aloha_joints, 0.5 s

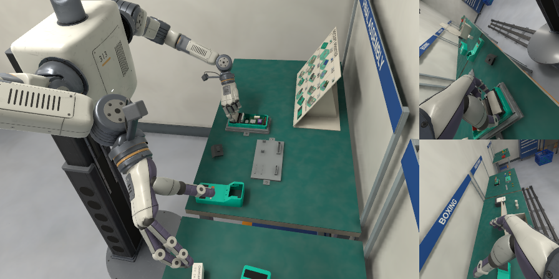R joints 4 130 -10 132 -123 60 4, 490 -462 503, 83 4 -56, -11 -97 -23, 96, tips 15 -12 123, 21 106 124, 4 106 125, -13 107 122, -28 104 102. L joints -15 58 -10 95 98 -52 -109, 386 372 54, 34 0 -94, 0 100 0, 35, tips 14 -13 124, 15 -80 125, 7 -45 64, -10 -43 57, -21 -41 52. Torso joints 848. Camera 618 -739 961, -23 70 -68, 97 22 -9
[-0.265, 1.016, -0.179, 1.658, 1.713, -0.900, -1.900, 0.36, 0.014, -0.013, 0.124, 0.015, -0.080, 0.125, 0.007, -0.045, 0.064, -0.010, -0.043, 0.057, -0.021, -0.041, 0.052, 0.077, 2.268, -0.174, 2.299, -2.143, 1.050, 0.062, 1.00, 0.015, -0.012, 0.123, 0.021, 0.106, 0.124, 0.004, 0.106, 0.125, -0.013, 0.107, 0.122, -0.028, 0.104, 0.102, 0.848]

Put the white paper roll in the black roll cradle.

[-0.263, 1.015, -0.181, 1.656, 1.711, -0.900, -1.900, 0.38, 0.015, -0.010, 0.124, 0.015, -0.082, 0.125, 0.007, -0.045, 0.064, -0.010, -0.043, 0.057, -0.022, -0.041, 0.051, 0.075, 2.269, -0.173, 2.299, -2.142, 1.051, 0.063, 1.00, 0.015, -0.012, 0.123, 0.021, 0.106, 0.124, 0.004, 0.106, 0.125, -0.013, 0.107, 0.122, -0.028, 0.104, 0.102, 0.848]
